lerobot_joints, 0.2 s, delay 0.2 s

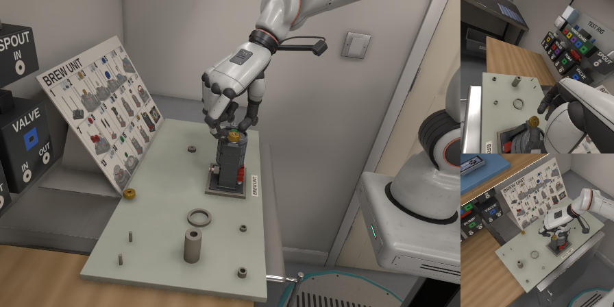R joints 4 0 115 25 59 -97, 551 88 1019, 0 0 -100, 60 80 0, 20, tips 24 37 155, 24 95 156, 9 62 106, -14 57 94, -31 56 84. Torso joints 478. Base. Camera 497 716 1342, 7 -86 -51, -98 -15 12
{"j1.pos": 4.3, "j2.pos": 0.4, "j3.pos": 115.1, "j4.pos": 25.3, "j5.pos": 59.2, "j6.pos": -96.5, "grip.pos": 15, "thumb_x.pos": 24.0, "thumb_y.pos": 37.5, "thumb_z.pos": 154.6, "index_x.pos": 24.0, "index_y.pos": 95.3, "index_z.pos": 156.3, "middle_x.pos": 9.0, "middle_y.pos": 62.1, "middle_z.pos": 105.7, "ring_x.pos": -13.7, "ring_y.pos": 57.4, "ring_z.pos": 93.5, "little_x.pos": -30.5, "little_y.pos": 55.8, "little_z.pos": 84.3, "t1.pos": 478.0, "forward.pos": 0.0, "left.pos": 0.0, "turn_left.pos": 0.0}

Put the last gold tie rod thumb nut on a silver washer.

{"j1.pos": -0.8, "j2.pos": -5.9, "j3.pos": 116.7, "j4.pos": 16.4, "j5.pos": 46.8, "j6.pos": -61.1, "grip.pos": 15, "thumb_x.pos": 24.0, "thumb_y.pos": 37.4, "thumb_z.pos": 154.6, "index_x.pos": 23.7, "index_y.pos": 95.3, "index_z.pos": 156.2, "middle_x.pos": 8.9, "middle_y.pos": 62.2, "middle_z.pos": 105.8, "ring_x.pos": -13.8, "ring_y.pos": 57.3, "ring_z.pos": 93.5, "little_x.pos": -29.9, "little_y.pos": 55.8, "little_z.pos": 83.9, "t1.pos": 477.9, "forward.pos": 0.0, "left.pos": -0.1, "turn_left.pos": 0.0}
